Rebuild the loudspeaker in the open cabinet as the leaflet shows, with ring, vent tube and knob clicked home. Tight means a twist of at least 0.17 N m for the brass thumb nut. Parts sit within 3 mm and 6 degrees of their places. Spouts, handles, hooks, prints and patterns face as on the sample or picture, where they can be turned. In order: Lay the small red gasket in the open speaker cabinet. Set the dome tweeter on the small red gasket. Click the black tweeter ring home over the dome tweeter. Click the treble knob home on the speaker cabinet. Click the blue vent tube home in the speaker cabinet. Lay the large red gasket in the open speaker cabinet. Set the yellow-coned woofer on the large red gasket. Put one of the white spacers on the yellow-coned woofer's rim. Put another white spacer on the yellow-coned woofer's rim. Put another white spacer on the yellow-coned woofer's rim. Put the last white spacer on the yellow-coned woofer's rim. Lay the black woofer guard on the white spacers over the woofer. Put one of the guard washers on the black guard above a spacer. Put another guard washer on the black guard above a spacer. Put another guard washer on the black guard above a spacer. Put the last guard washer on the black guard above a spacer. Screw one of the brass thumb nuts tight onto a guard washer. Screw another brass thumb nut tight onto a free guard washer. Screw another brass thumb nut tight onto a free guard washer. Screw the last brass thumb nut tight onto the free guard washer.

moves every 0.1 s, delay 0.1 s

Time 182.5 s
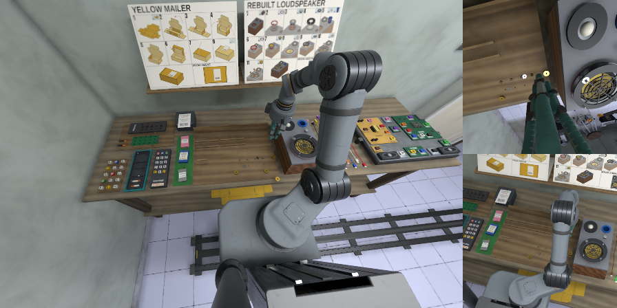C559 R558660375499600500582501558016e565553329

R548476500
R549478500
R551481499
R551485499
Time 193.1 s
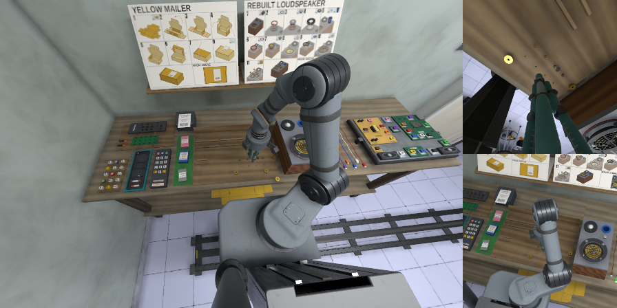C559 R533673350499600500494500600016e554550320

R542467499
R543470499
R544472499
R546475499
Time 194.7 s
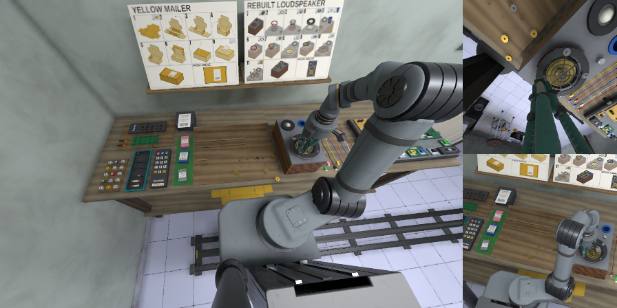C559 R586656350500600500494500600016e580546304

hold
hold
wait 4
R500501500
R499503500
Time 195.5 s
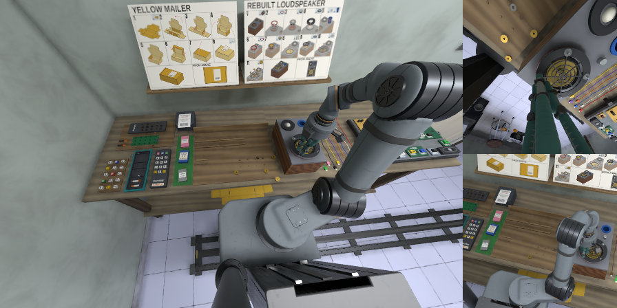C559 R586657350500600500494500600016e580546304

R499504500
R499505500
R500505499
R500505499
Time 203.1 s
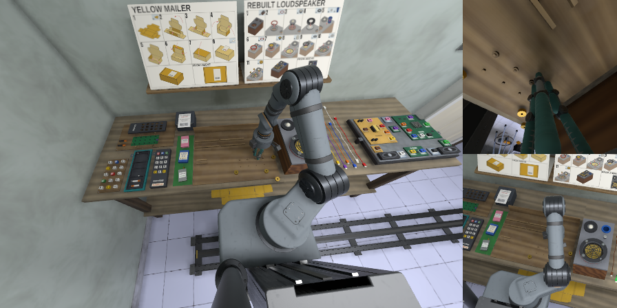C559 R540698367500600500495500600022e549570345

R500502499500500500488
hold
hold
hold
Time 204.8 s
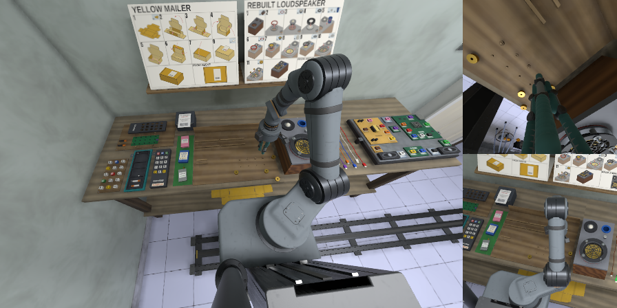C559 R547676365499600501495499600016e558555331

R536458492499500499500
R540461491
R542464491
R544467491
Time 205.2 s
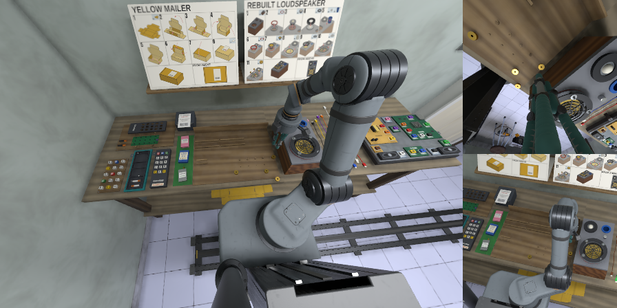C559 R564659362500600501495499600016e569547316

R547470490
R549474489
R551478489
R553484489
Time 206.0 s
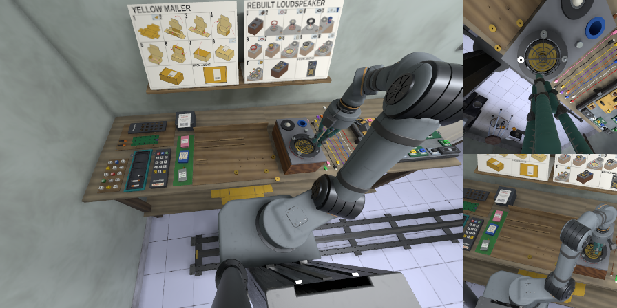C559 R605647353499600500495500600016e586546304

R512521498
R504517499
R501512499500500500500
R500508500
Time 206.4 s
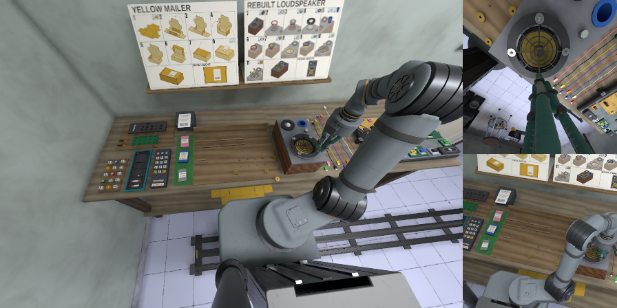C559 R608655352500600500495500600016e589548307

R500506500
R500504500
hold
hold
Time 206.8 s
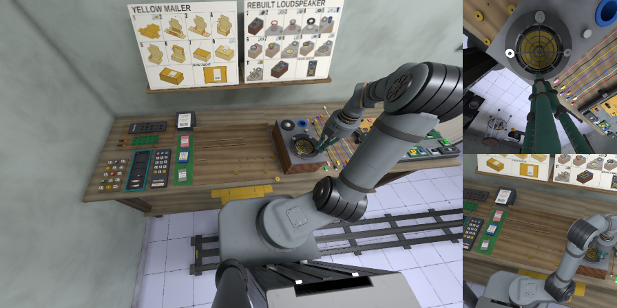C559 R608657352500600500495500600016e590549308

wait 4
R500501500
R500503500
R500504500
R500505500
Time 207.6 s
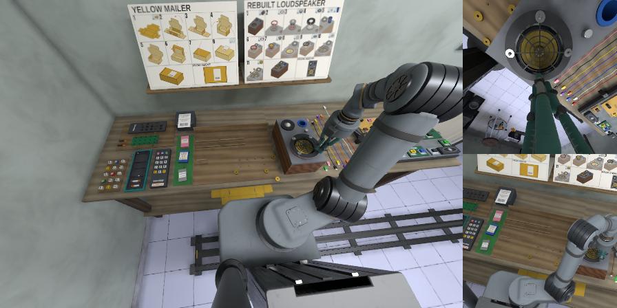C559 R608658352500600500495500600016e590549308

R500505501
R500505500
R500505500
R500505500
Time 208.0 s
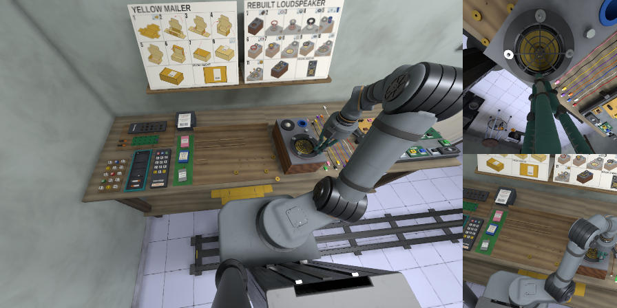C559 R608660352500600500495500600016e590550309

R500505500
R500504500
R500503500
R500500500
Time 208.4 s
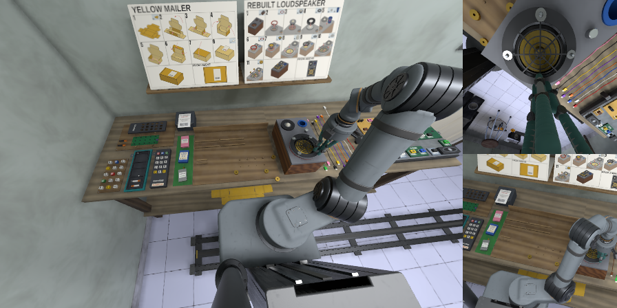C559 R608661352500600500495500600016e591550310

hold
hold
hold
hold
hold
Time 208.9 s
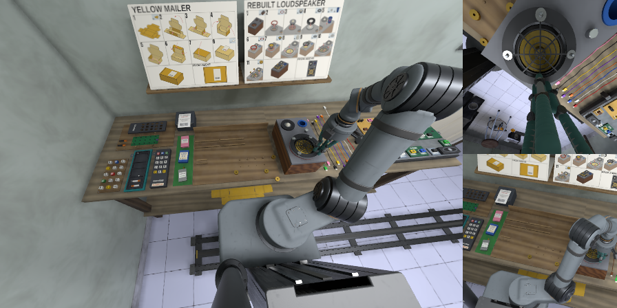C559 R608661352500600500495500600016e591550310

R500500500500500500510
R500500500500500500509
hold
hold
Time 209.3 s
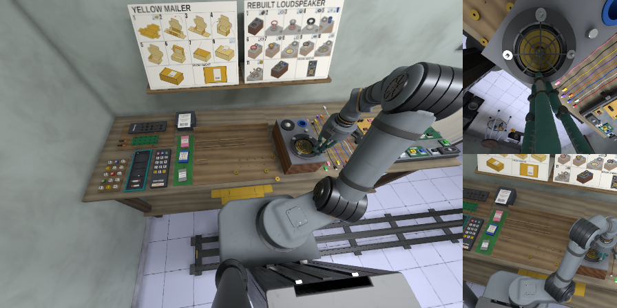C559 R608661352500600500495500600025e591550310

hold
hold
R499495500
R498488500
R492478499
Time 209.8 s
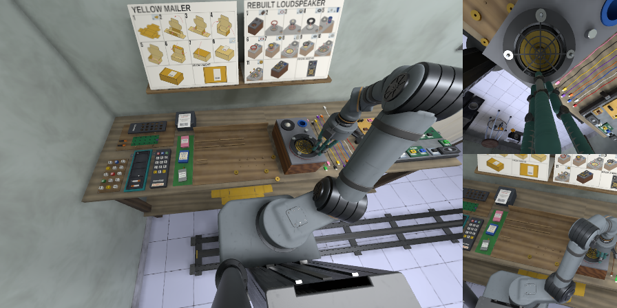C559 R608660352500600500495500600025e590550310

R484472497500499500509
R469475495
R457483492499498500500
R450492491499498500500
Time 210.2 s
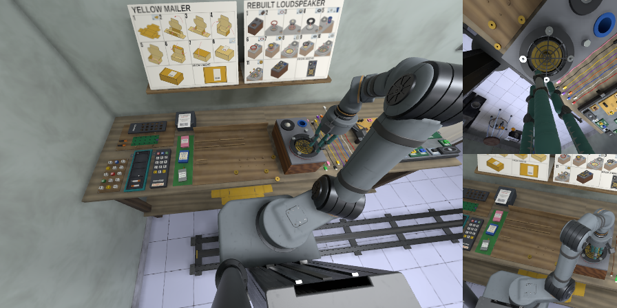C559 R596649350500600500493500600034e582545301

R448500491
R448508491500498501500
R450513491500498501500
R452519492499498501500
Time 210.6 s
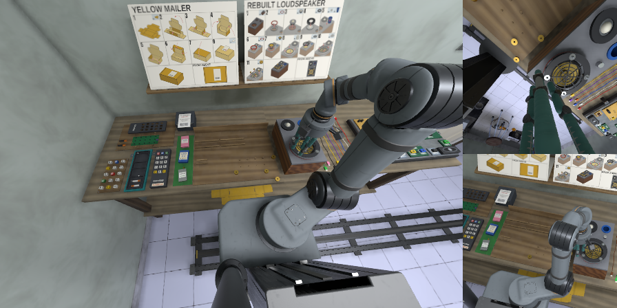C559 R574651346501600501491500600034e574543298

R455525492499498501500
R459531493e487506522
R464537493500499501500e487511526
R474542494e484516530
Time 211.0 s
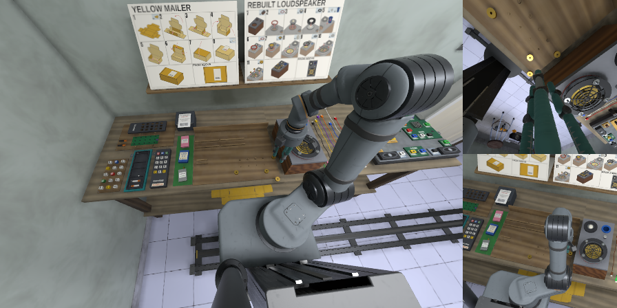C559 R556664343501600500488501599034e567545307

R481546496500499501500e484523528
R489543499e487526526
R495536499e489521522
R499525500
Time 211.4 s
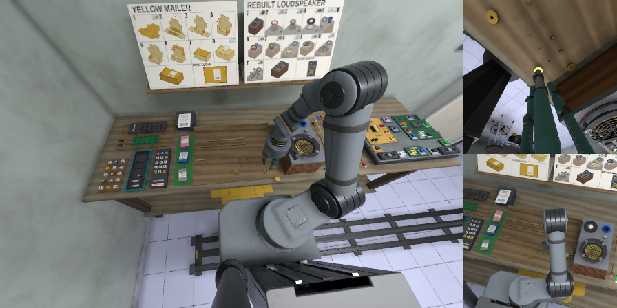C559 R550682342501600499487501599034e560555319

R500515500501500501500
R500506500
hold
hold
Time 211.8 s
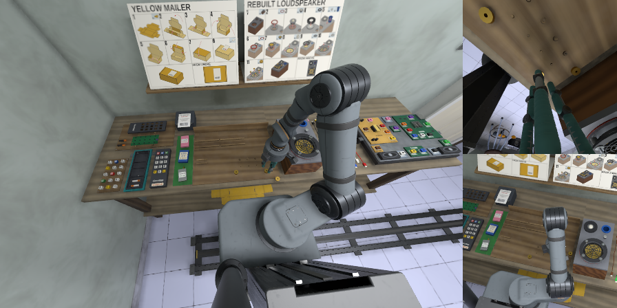C559 R550686342500600500488500599034e559557322

hold
hold
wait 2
R501504500
R501509500
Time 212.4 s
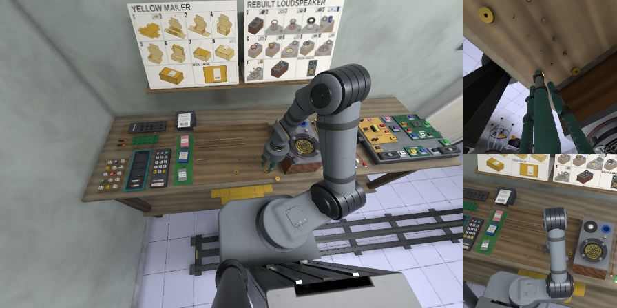C559 R550686342500600500487500599034e559557322

R500513500
R500516501
R500515500
R501513500
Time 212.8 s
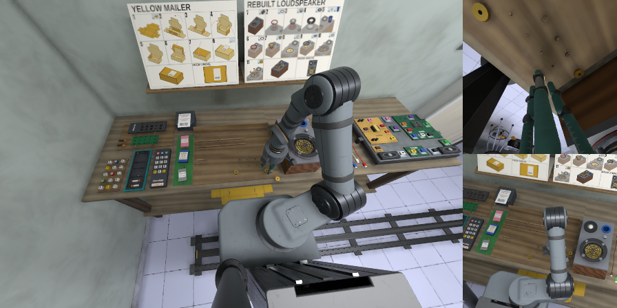C559 R550692342500600500487500599034e557562327

R501510500
R500508500
hold
hold
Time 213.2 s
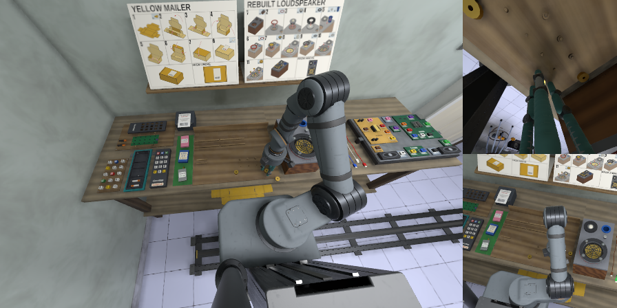C559 R550696342500600500488500599034e556565329

hold
R500500500500500500480
hold
hold
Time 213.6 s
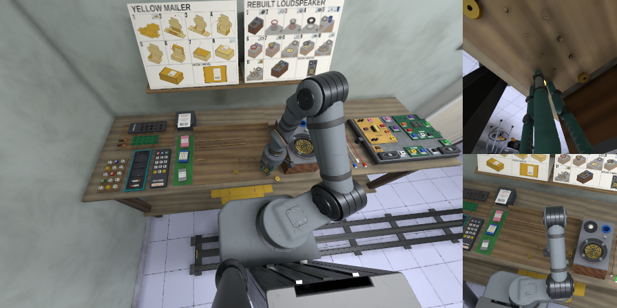C559 R550696342500600500488500599030e556565329

hold
hold
hold
hold
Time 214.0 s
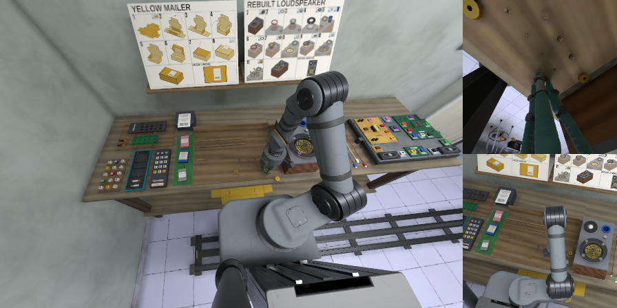C559 R550696342500600500488500599023e556565329

hold
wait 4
R501494500
R501487500
R503476502500499500500
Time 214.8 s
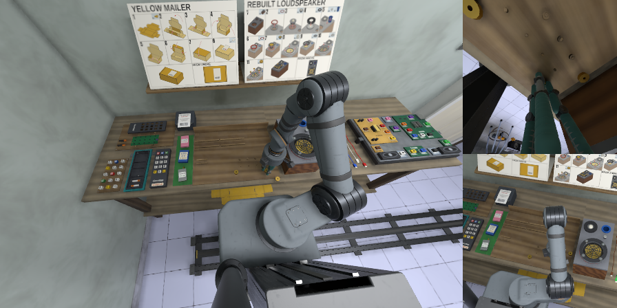C559 R550694342500600500487500599023e557563327

R506466505500498500500
R510458510499496500500
R514455514499495500500
R518456518500494500500
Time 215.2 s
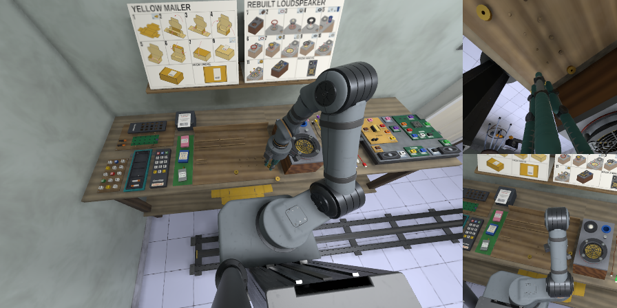C559 R554679345500600500483500599023e565552317

R522459520500493499500
R525461523500491499500
R526463525500491499500
R528466526500491499500
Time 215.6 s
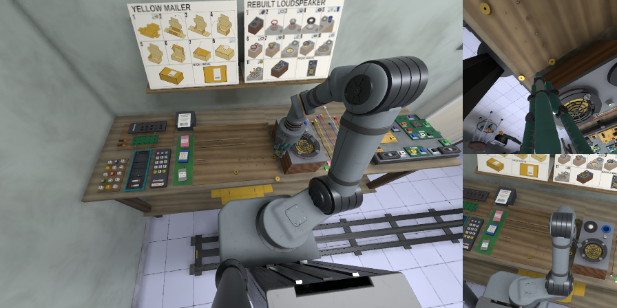C559 R563661353499600500472500596023e572547310

R530468528500490499500
R531474529500489500500
R531482528500489500500
R526493524500491499500
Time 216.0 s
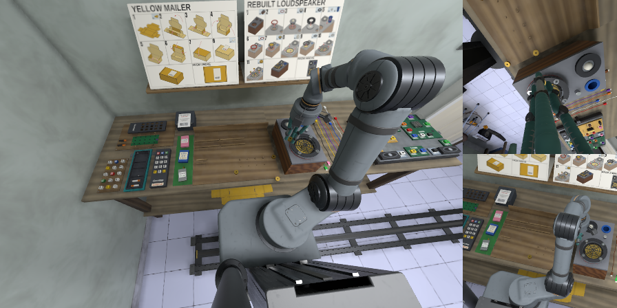C559 R576648365499600500458500591023e576548314

R521503520500493499500
R512511513501496499500
R506514506501498500500
R503512502
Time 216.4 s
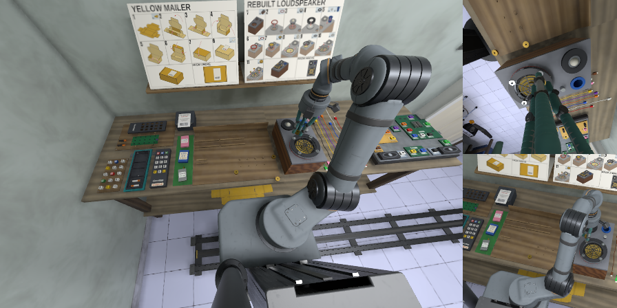C559 R583649372500600499450501587023e578551319

R501509500
R500507500
R500506500
R500504500
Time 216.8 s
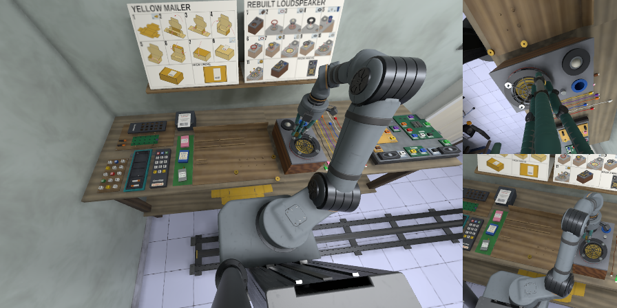C559 R584654372500600500450500587023e579552321

hold
hold
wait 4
R499501500
R498502500
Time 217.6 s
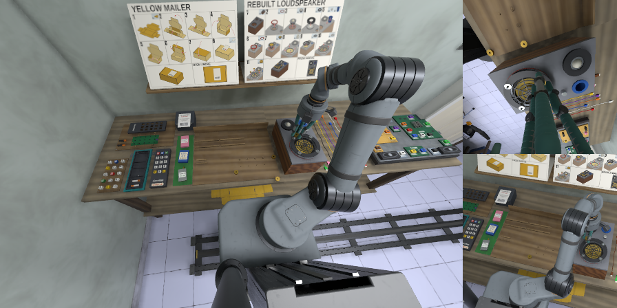C559 R584655372500600500450500587023e579552321

R498504500
R499505499
R499505499
R499504500
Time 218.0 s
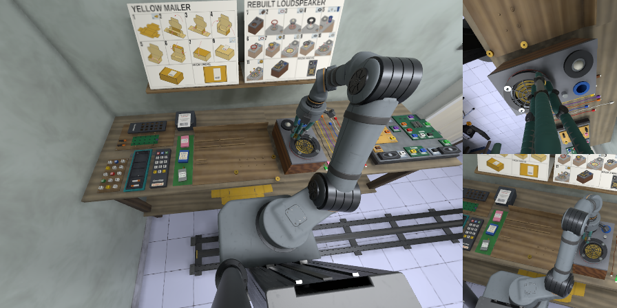C559 R583657372500600500450500587023e579553322

R500504500
R500505500
R499504501
R500500500
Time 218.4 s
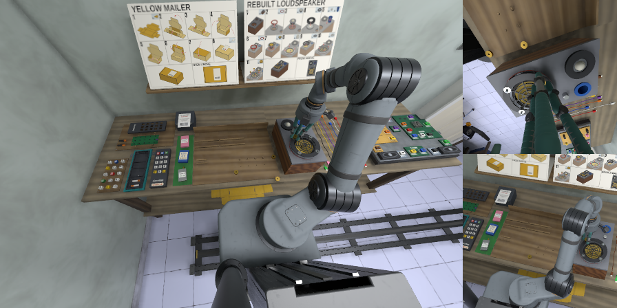C559 R583658372500600500450500587023e579553323

hold
hold
hold
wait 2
R499500501500522500500
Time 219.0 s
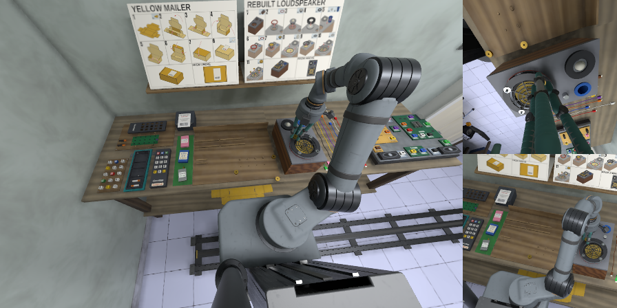C559 R583658372500600500450500587023e579553322

R499500501500545499500
R499500501500554499500
R499500501500555500500
R499500501500555500500
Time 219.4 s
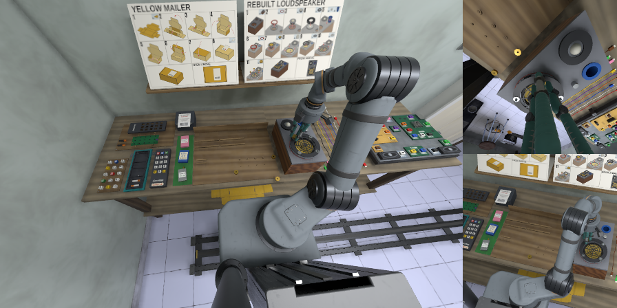C559 R583658372500600500511500599023e578552323

R499500501500556500500
R499500501500555500500
R499500501500555499500
R500500501500555499500
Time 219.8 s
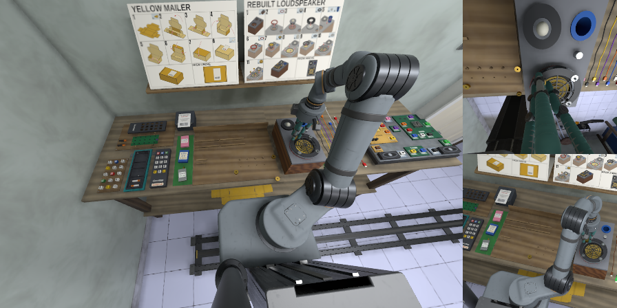C559 R583658372500600500580500560023e577552324

R500500501500556500500
R500500501501555500500e500500499
R500500501500555499500
R500500501500555499500
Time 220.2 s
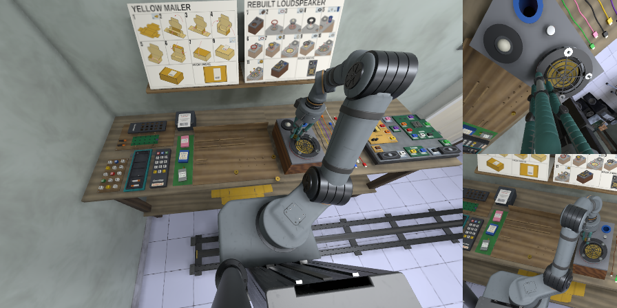C559 R583658372500600500598500481023e577551324

R500500501500555499500
R500500501500555499500
R500500501501555499500
R500500501501556499500
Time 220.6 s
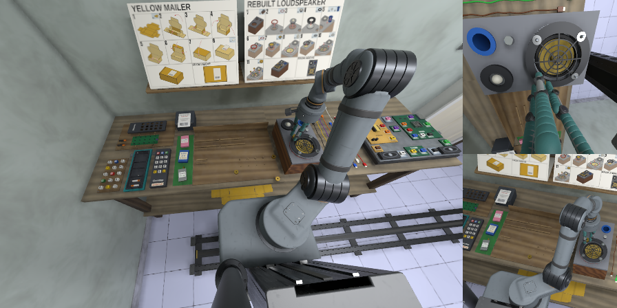C559 R583658372500600500553500415023e576550325

R500500501500556499500e500499500
R500500501500555500500
R500500500500555500500
R499500500500555499500
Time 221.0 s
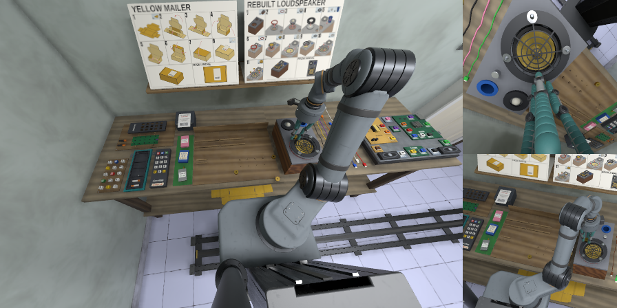C559 R583658373499600500473500404023e575550326

R499500500500555499500
R499500500500555500500
R499500500500555500500
R499500500500555499500
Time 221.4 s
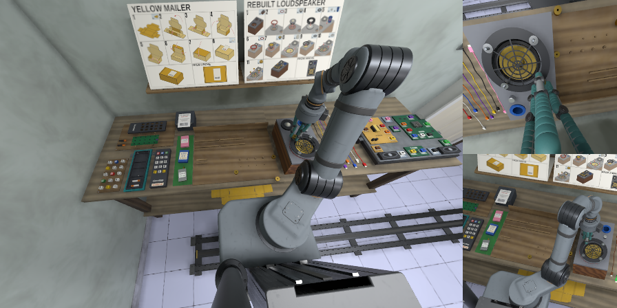C559 R583658372500600500411500453023e573549326

R499500500500552500500
R499500500500532500500
R499500501500512500500
hold
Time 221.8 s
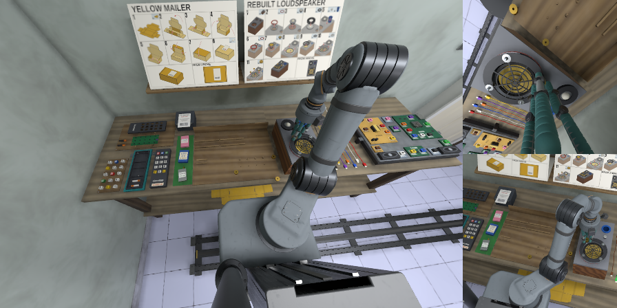C559 R583658372500600500401500512023e572549327

hold
R499500501500477500512
R499500501500454500500
R499500500500445500500
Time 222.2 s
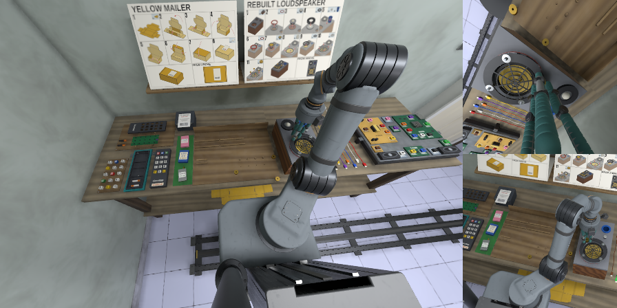C559 R583658373500600500400500490026e572549327

R500500499500445501500
R500500499499446501500e508503497
R500501500500446500500
R501500500500446500500
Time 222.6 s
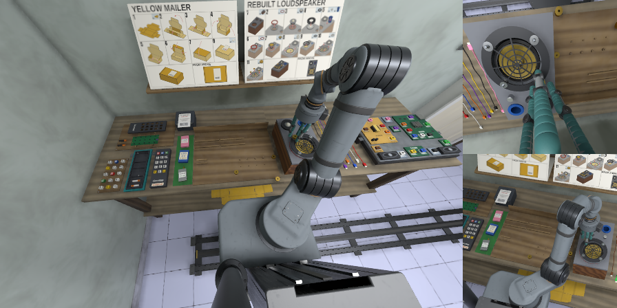C559 R583658372500600500432500427035e574550326

R500500500500446501500
R500500500500446501500
R500500500500446501500
R500500500500446500500
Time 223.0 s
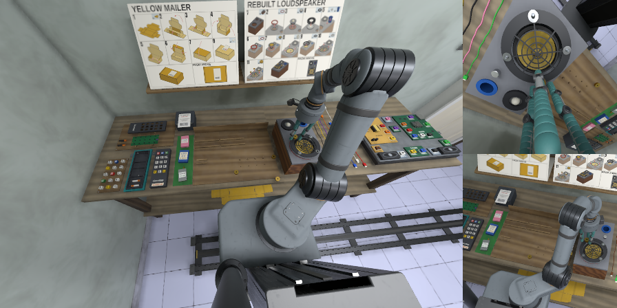C559 R583658372500600500516500401035e576550325

R500500500500446500500
R500500500500446501500
R500500500500446501500
R500500500500446500500
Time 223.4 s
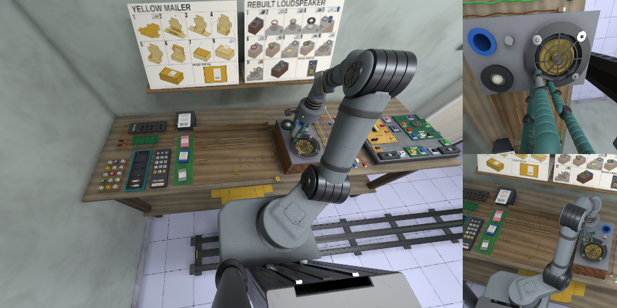C559 R583658372500600500583500444035e577551324

R500500500500446500500
R500500500499445500500
R500500500499446500500
R500500500500446500500
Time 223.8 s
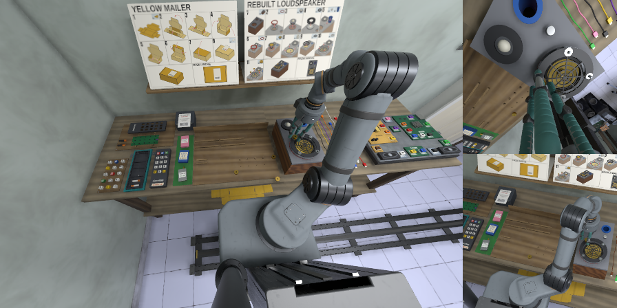C559 R583658372500600500598500521035e577551324

R500500500500446501500e504504497
R500500500500446501500
R501500500500445500500
R500500500500445500500
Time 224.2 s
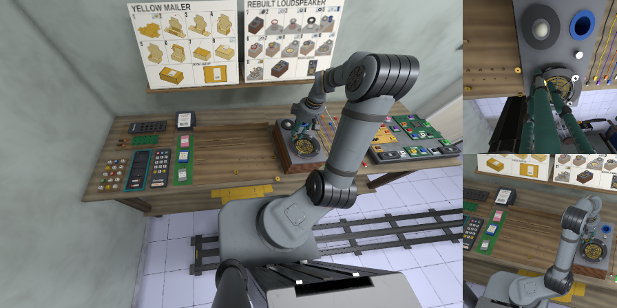C559 R583658372500600500553500585035e578552323

R499500500499446500500
R500500500500446500500
R501500500500446500500
R500500500500446500500
